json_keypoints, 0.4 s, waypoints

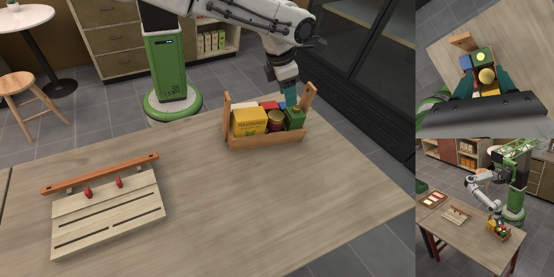R 663 309 178, 8 37 -93, 98 -18 1, 51. Base. Camera 1107 -31 571, -64 15 -75, 23 97 -1
{"arm": {"points": [653.5, 264.7, 289.4, 628.1, 315.1, 177.8, 697.7, 302.8, 178.7]}, "base": [0.0, 0.0, 0.000]}

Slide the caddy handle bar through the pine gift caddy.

{"arm": {"points": [634.2, 213.8, 322.6, 641.7, 263.0, 209.6, 688.3, 229.5, 212.8]}}
